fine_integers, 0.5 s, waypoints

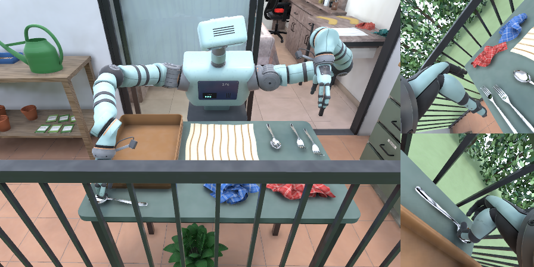R 747 -350 866, -1 -9 -100, 100 -5 -1, 9, tips 15 24 90, 15 55 91, 5 37 62. L 445 343 1026, 0 0 -100, -100 0 0, 81, tips 13 10 103, 18 -89 104, 3 -90 105. Base. Camera 1259 -33 1468, -81 -4 -59, -3 100 -2
74698,-34970,86573,22415,21229,-1065,939,1474,2382,9043,1474,5471,9128,471,3692,6246,44477,34298,102642,22209,-22197,-8,8060,1272,1036,10330,1780,-8906,10425,342,-8955,10524,0,0,0

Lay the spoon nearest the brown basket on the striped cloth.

74648,-35039,82930,22501,21251,-1273,1033,1478,2372,9045,1468,5476,9121,463,3695,6260,44452,34293,102663,22203,-22190,-3,8060,1272,1036,10330,1780,-8906,10425,342,-8955,10524,11,15,2
